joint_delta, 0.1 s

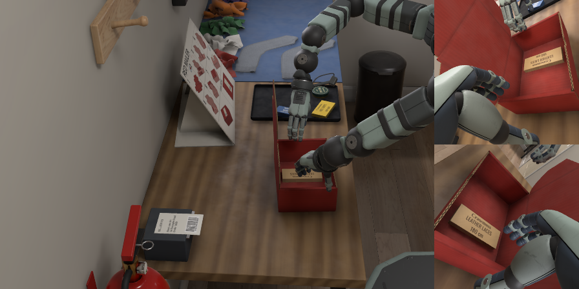R joints 96 44 78 104 45 -10 -101, 481 -95 116, 1 -1 -100, 28 96 -1, 69, tips 12 -2 105, 18 80 105, 3 80 105, -11 80 103. L joints 138 39 11 112 -7 -21 -70, 464 180 150, -10 -16 -98, -57 82 -7, 69, tips 13 2 105, 17 -80 106, 3 -80 105, -10 -81 102. Torso joints 715. Base. Camera 634 1405 1105, 5 -82 -57, -100 -3 -5

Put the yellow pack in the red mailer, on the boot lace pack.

R490583517544512544538499t500501500i500500500m500500500r500500500 L497500500499499501499501t500501500i500500500m500500500r500501500 T502 B500500500
